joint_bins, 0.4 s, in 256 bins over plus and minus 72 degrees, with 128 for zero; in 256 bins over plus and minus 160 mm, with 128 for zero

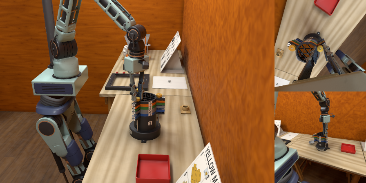R joints 45 22 20 112 -10 48 26, 418 -205 225, 0 0 -100, -71 -71 0, 24. Torso joints 417. Base. Camera 505 -1315 718, -7 92 -39, 100 7 -1

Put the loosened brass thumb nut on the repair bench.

144 131 147 128 118 129 50 26 128 128 128 128
